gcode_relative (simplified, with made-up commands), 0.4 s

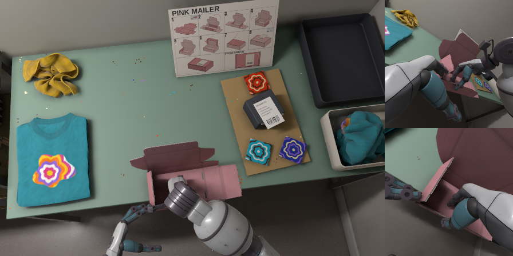R 671 11 827, -42 -1 -91, 91 -1 -42, 55, tips 28 39 154, 29 106 159, 5 122 154. L 593 112 886, 12 -91 -41, -98 -16 7, 119, tips 21 13 152, 30 -130 153, 6 -131 154. Base. Camera 557 -27 2106, 30 -4 -95, -13 -99 0

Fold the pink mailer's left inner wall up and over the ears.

T1 G91 G1 X0.0 Y0.0 Z0.0 A0.0 B0.0 C0.0 S40.3
T2 G91 G1 X-9.7 Y37.0 Z5.0 A0.0 B0.0 C0.0 S103.0
T2 M100 (thumb) 0.0 -14.0 1.5
T2 M100 (index) -0.1 7.6 0.9
T2 M100 (middle) -1.7 7.1 -0.5
